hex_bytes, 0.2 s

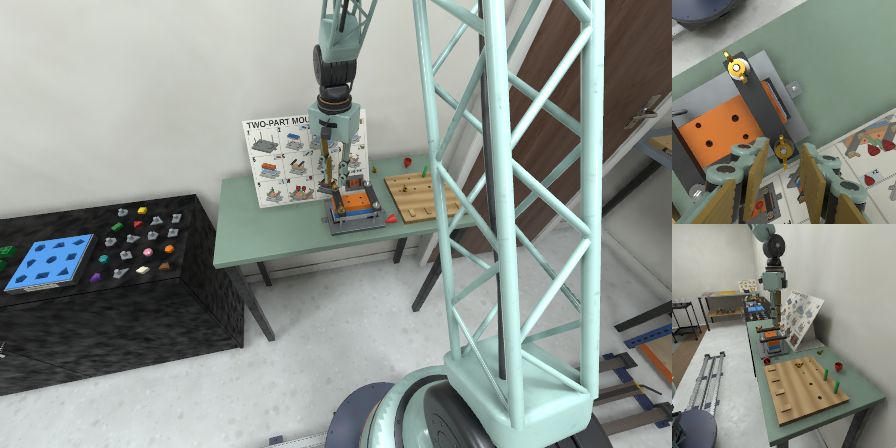R -4 578 690, 0 100 0, -90 0 43, 34. Camera 726, 0 76 64, 100 0 0

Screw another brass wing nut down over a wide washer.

8017FF881801801810CE8
